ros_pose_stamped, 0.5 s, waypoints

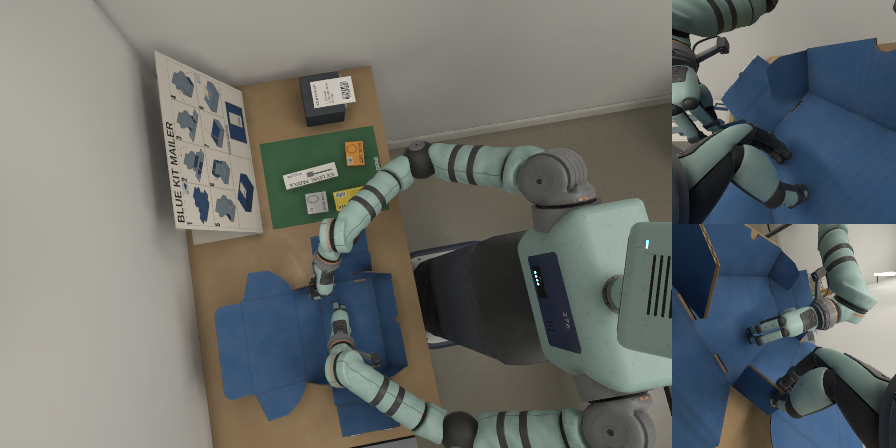R 550 -120 80, 47 -1 -88, 5 100 2, 0, tips 12 32 104, 17 41 105, 3 42 104. L 493 -21 13, 0 0 -100, 2 100 0, 37, tips 14 -13 104, 18 -61 105, 4 -64 105. Base. Camera 516 -93 1209, -5 -15 -99, -98 18 2
right_pose: {position: {x: 0.5499, y: -0.1201, z: 0.0801}, orientation: {x: 0.025, y: 0.970, z: 0.001, w: 0.243}}
right_gripper: {position: 0.0000}
right_thumb: {thumb_x: 0.0119, thumb_y: 0.0320, thumb_z: 0.1041}
right_index: {index_x: 0.0175, index_y: 0.0412, index_z: 0.1052}
right_middle: {middle_x: 0.0035, middle_y: 0.0424, middle_z: 0.1041}
left_pose: {position: {x: 0.4932, y: -0.0210, z: 0.0126}, orientation: {x: 0.010, y: 1.000, z: -0.001, w: 0.001}}
left_gripper: {position: 0.0369}
left_thumb: {thumb_x: 0.0135, thumb_y: -0.0128, thumb_z: 0.1043}
left_index: {index_x: 0.0177, index_y: -0.0608, index_z: 0.1049}
left_middle: {middle_x: 0.0039, middle_y: -0.0639, middle_z: 0.1049}
base: {forward: 0.0000, left: 0.0000, turn_left: 0.000}

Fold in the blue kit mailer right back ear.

right_pose: {position: {x: 0.5096, y: -0.1206, z: 0.0731}, orientation: {x: 0.025, y: 0.940, z: 0.004, w: 0.341}}
right_thumb: {thumb_x: 0.0171, thumb_y: 0.0613, thumb_z: 0.0883}
right_index: {index_x: 0.0150, index_y: 0.0200, index_z: 0.0937}
right_middle: {middle_x: 0.0040, middle_y: 0.0336, middle_z: 0.0994}
left_pose: {position: {x: 0.4928, y: -0.0198, z: -0.0011}, orientation: {x: 0.009, y: 1.000, z: -0.006, w: 0.000}}
left_gripper: {position: 0.0384}
left_thumb: {thumb_x: 0.0128, thumb_y: -0.0144, thumb_z: 0.1050}
left_index: {index_x: 0.0175, index_y: -0.0650, index_z: 0.1055}
left_middle: {middle_x: 0.0034, middle_y: -0.0647, middle_z: 0.1053}
base: {forward: -0.0001, left: -0.0001, turn_left: 0.000}
